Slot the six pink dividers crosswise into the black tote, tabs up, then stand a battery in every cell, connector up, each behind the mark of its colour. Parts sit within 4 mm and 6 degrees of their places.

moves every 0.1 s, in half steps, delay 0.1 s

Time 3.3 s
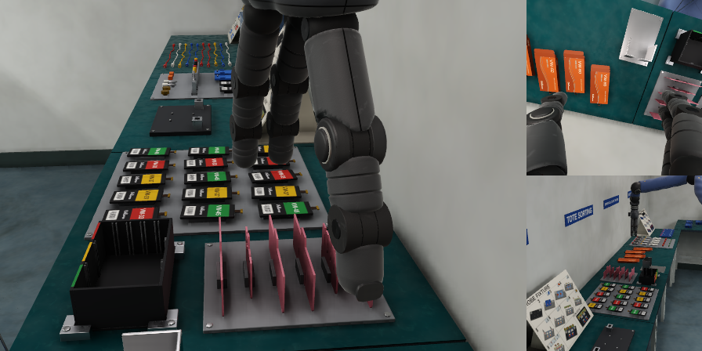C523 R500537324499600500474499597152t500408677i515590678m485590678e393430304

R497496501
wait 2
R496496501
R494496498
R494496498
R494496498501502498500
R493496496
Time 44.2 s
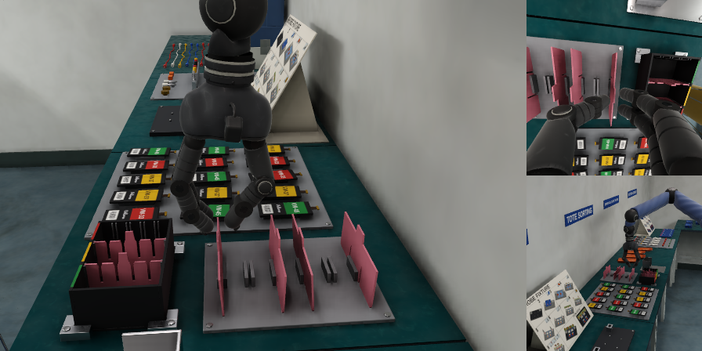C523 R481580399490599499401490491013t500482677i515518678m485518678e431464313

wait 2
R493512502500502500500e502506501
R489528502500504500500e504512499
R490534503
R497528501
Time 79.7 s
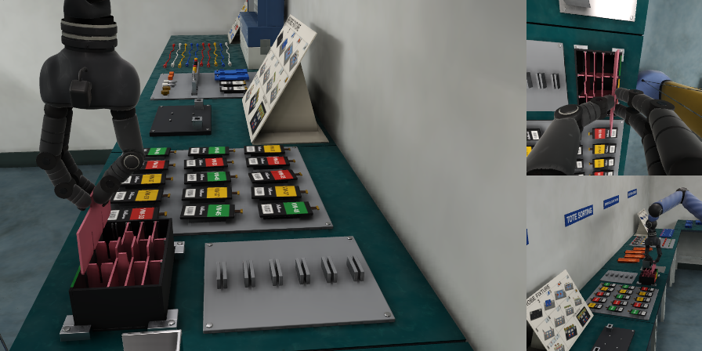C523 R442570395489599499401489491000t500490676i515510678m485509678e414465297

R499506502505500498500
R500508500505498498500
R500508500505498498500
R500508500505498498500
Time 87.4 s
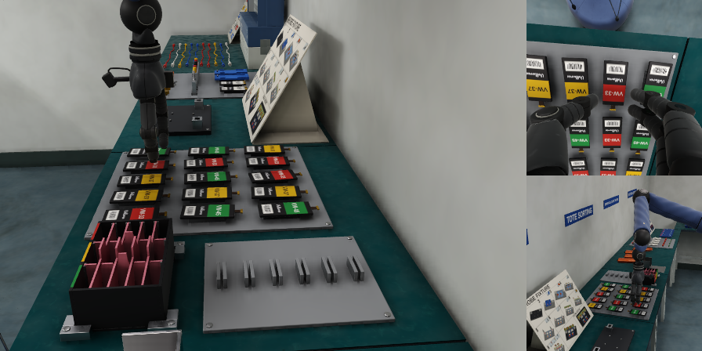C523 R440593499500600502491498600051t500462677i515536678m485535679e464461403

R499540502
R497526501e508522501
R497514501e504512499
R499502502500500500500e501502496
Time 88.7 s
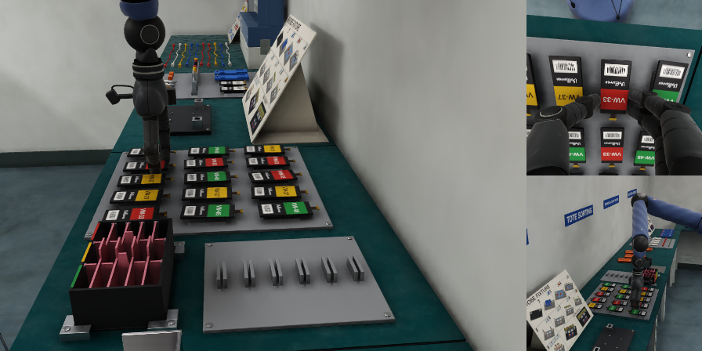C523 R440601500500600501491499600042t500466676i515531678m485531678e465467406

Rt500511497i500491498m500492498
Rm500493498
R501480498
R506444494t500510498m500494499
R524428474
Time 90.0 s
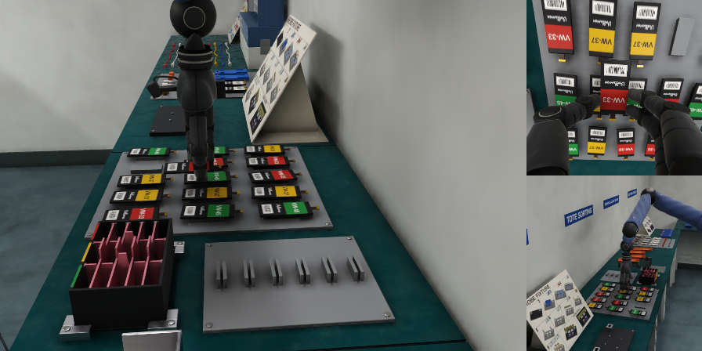C523 R469590469499600502491498600041t500467676i515530678m485531678e460461370

R577498416e482510428
R577498416e481510437
R577500416e482510441
R577498416e484512448
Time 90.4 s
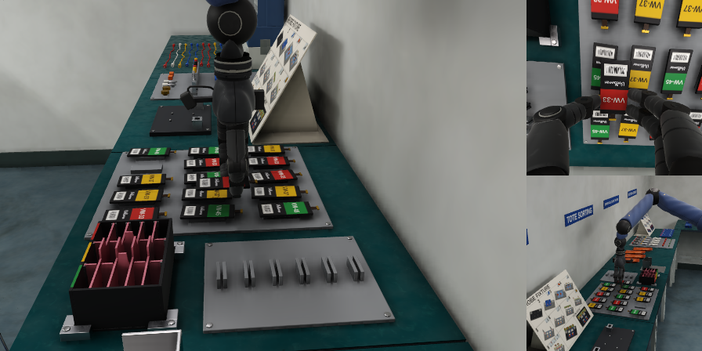C523 R488590448499600502491498600041t500467676i515530678m485531678e454463351

R577498416e484510454
R577498416e484508459
R576498418e487510464
R576496418e491512471
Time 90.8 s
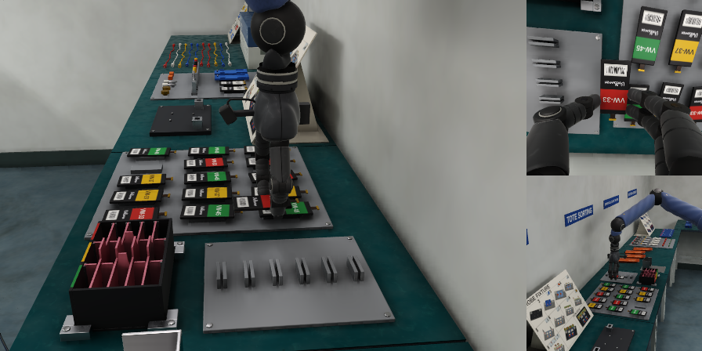C523 R504591430499600503491497600041t500467676i515530678m485531678e450464342

R577498416e493514477
R579498417e498528476
R577498416e500540475
R568512426
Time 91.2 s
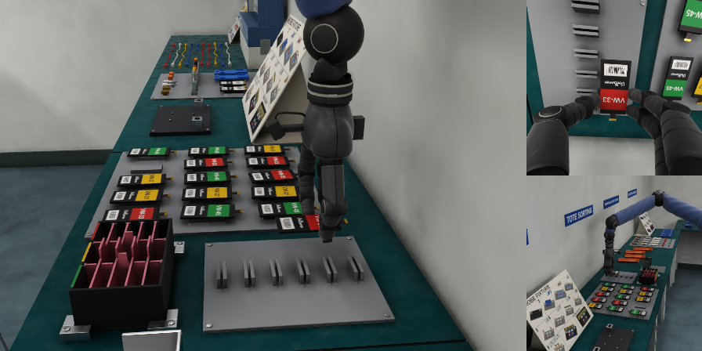C523 R519591414499600503491497600041t500467676i515530678m485531678e449467338

R551536443
R530542468
R510526489
R500508500t500505499i500496499m500497499
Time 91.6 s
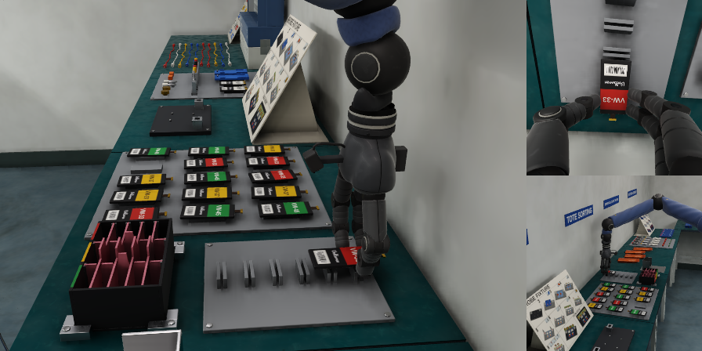C523 R529598403498600502491497600041t500467676i515530678m485531678e450474335

R497498503499500497500t500501500i500499500m500499500
Rt500499500i500502500m500502500
Rt500497500i500503500m500503500
Rt500497500i500503500m500504500
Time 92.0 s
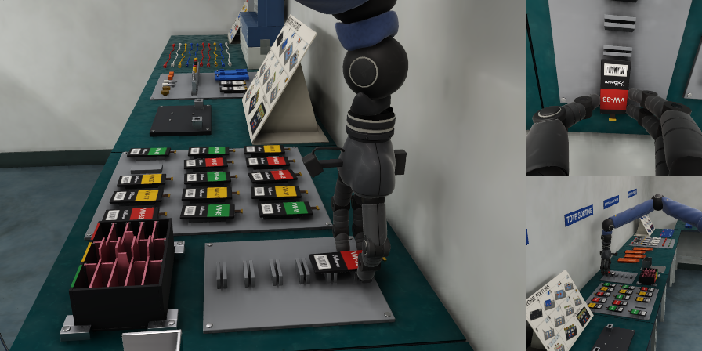C523 R529599403500600502491498600044t500465677i515532679m485532678e450475335

hold
Rt500499500i500503500m500502500
hold
R504498501500506500500
R517498499500520500500
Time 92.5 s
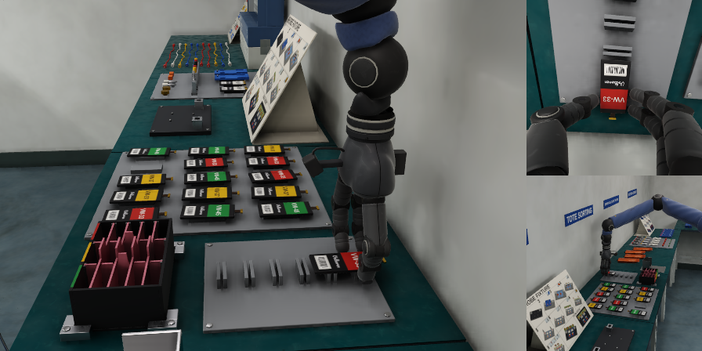C523 R529599403500600502491498600050t500463677i515536679m485535678e450475336

R525500500500528500500
R529500501500532500500
R521500501500526500500
R508496501
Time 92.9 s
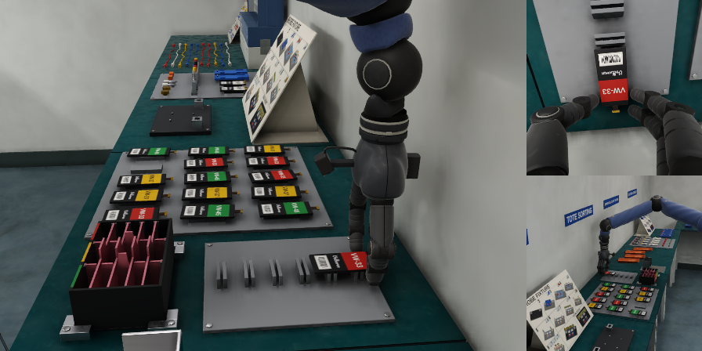C523 R534599403499600502509498600050t500463677i515536679m485536678e452477338

hold
R497496501
Re504500508
hold
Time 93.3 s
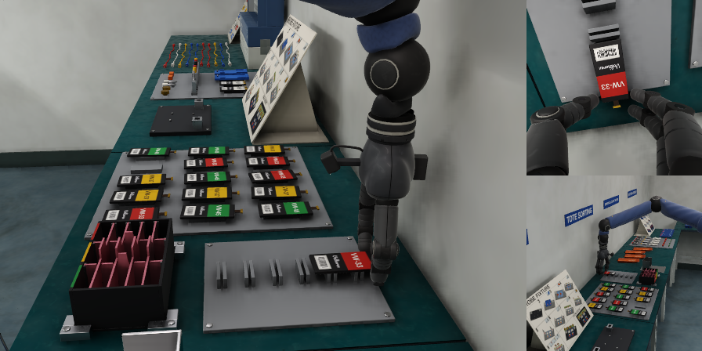C523 R535599403500600502514498599050t500463677i515536679m485536678e453477339

hold
R497496501
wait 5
Rt500504500i500495500m500496500
R497498501500498500500t500505500i500494500m500495500
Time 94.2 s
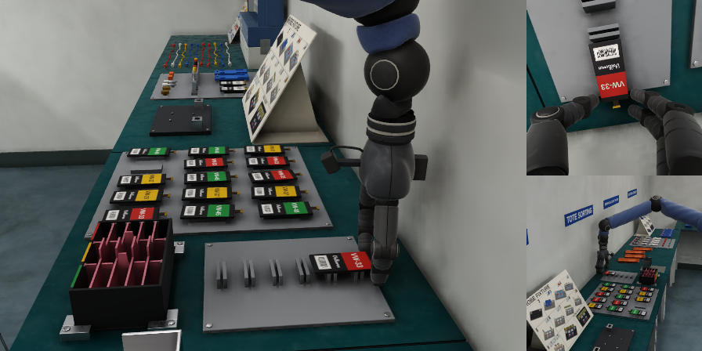C523 R535599403500600502514498599050t500463677i515536679m485536678e453477339

Rt500505500i500494500m500495500
Rt500501500i500498500m500499500
Rt500503499i500497499m500498499
R497496501t500505498i500495498m500497499
R496492501
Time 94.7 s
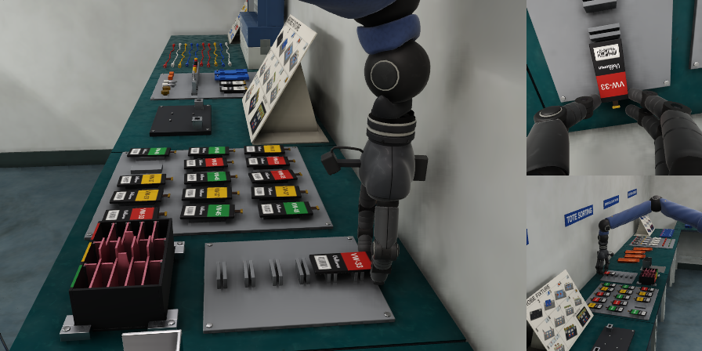C523 R535600403499600502513498599041t500467677i515532679m485531678e453477339

R491476501t500505499i500495499m500497500
R483456501i500494499
R467438497
R449432495
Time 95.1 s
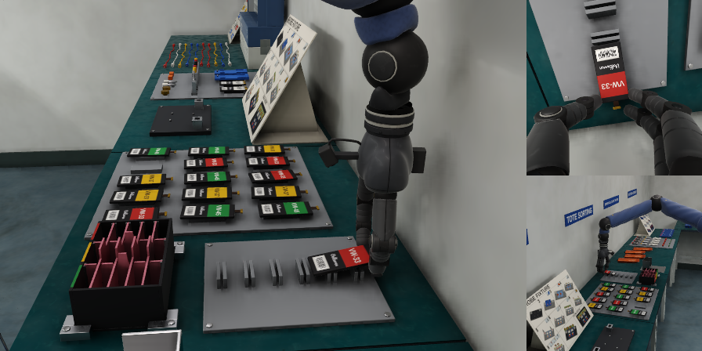C523 R534595403500600502513498599038t500469676i515532678m485527677e451475337

R436436495e467472459
R428446494e467476459
R432464496e471488461
R438478496e477498467
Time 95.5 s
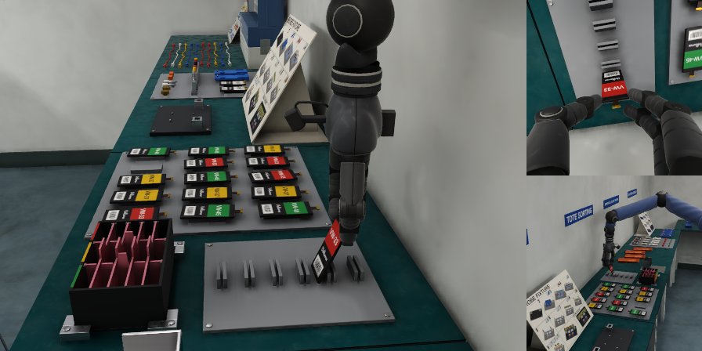C523 R520582402501600502513498599037t500469676i515531678m485527677e442468326

R444486496e480500472
R450480498
R458454500
R458426505
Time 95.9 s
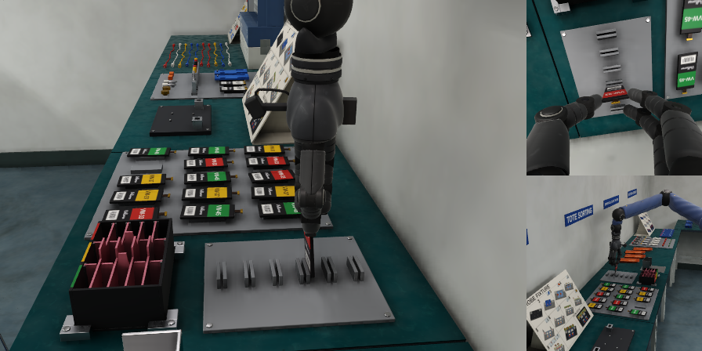C523 R510579401500600502513498599037t500469676i515531678m485527677e438468321

R436434508499502502500e474480476
R408458511499504502500e467482468
R392476512499504502500e462474468
R390482513e462478468
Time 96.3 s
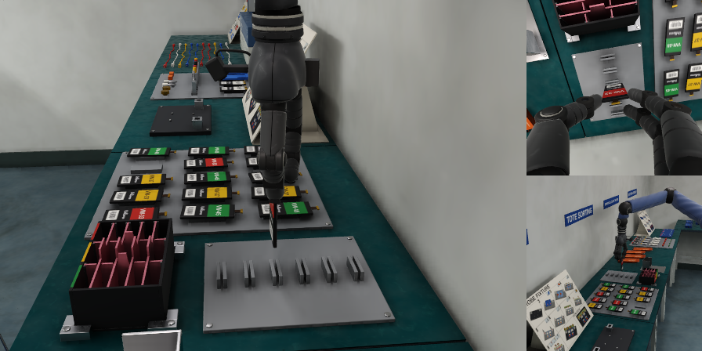C523 R494567402501600502515498599038t500469676i515531678m485527677e429461314

R389484515501504503500e465490467
R389484515e469502466
R388486513e472506469
R388488513499502502500e476506473
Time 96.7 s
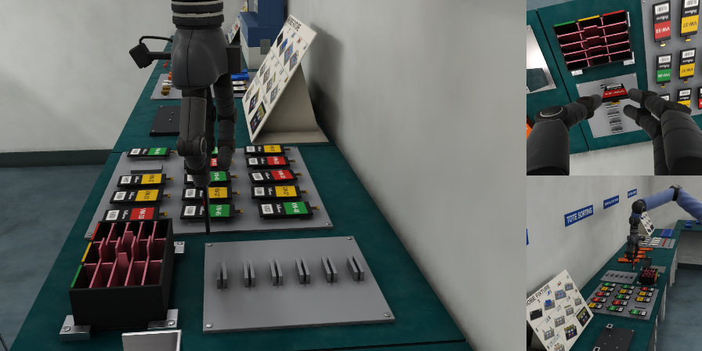C523 R474564405501600502517498598038t500469676i515531678m485527677e424459309

R388490513e477504475
R389492515e479502480
R400496515e484504484
R418498510e487506483
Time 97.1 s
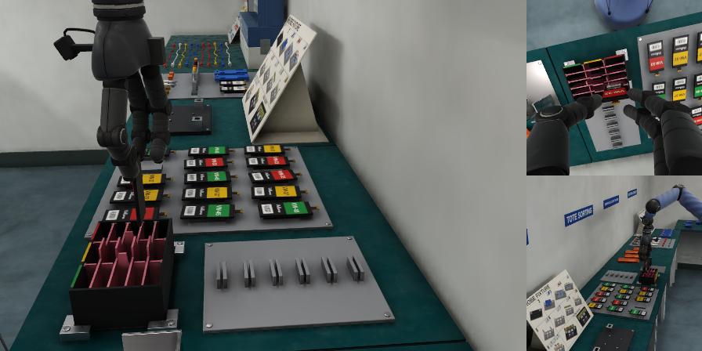C523 R451563407502600502518498598038t500469676i515531678m485527677e419459304

R451498507e491506489
Re496506492
hold
R499496502501500503500
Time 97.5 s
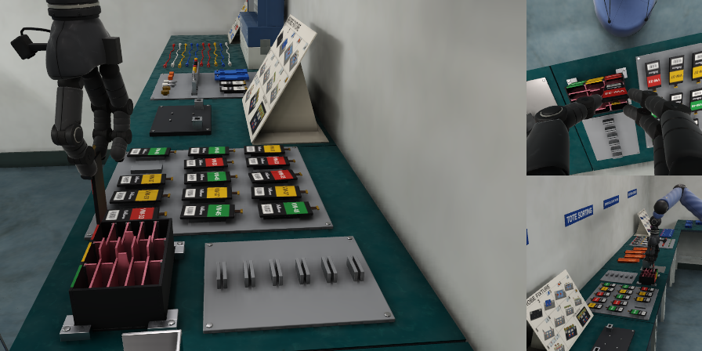C523 R440563408501600502518498598038t500469676i515531678m485527677e418459303

hold
hold
hold
hold
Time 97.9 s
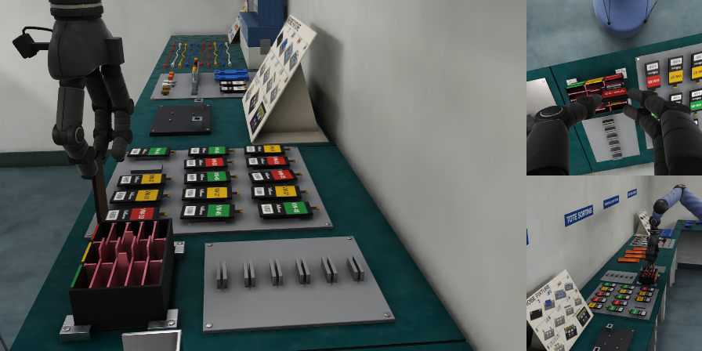C523 R440563408500600502518498598038t500469676i515531678m485527677e417459303

hold
R493522502
R489548501501500498500t500505499i500493498
R489560501503500499500
R494558500e506534489
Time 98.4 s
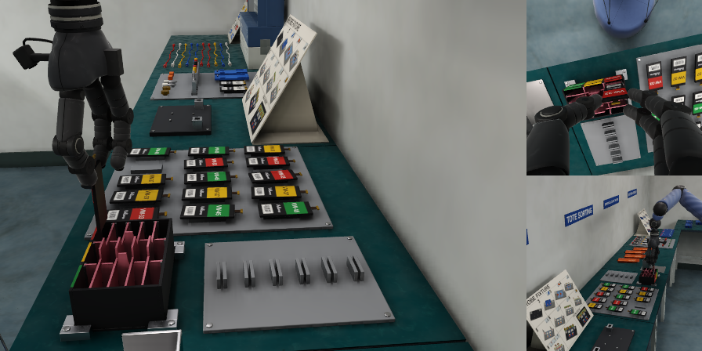C523 R439568408500600502518498598038t500469676i515531678m485527677e419462303

R496550501
R497538503
R496524501
R497512501
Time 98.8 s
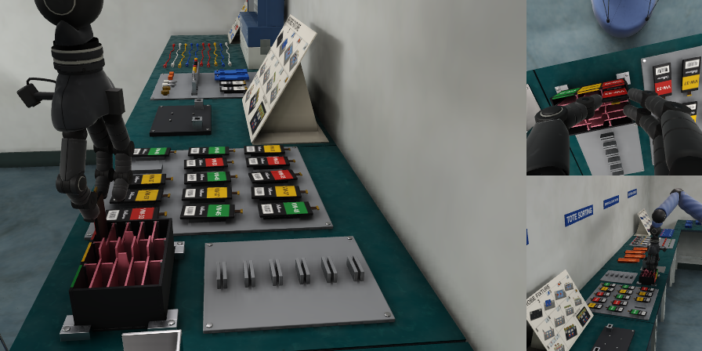C523 R439580409500600503518497598037t500469676i515531678m485527677e422467303

R497508501
R497508501501500498500
R497508501
R497506501
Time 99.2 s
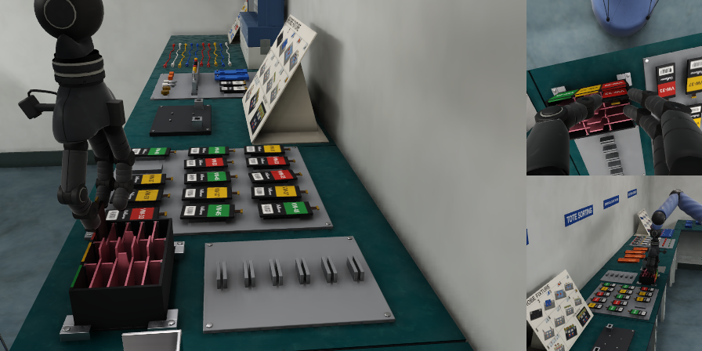C523 R439582408500600504518496598037t500469676i515531678m485527677e422468303

hold
hold
hold
Rt500502500i500496500
R497500501t500499500i500499500
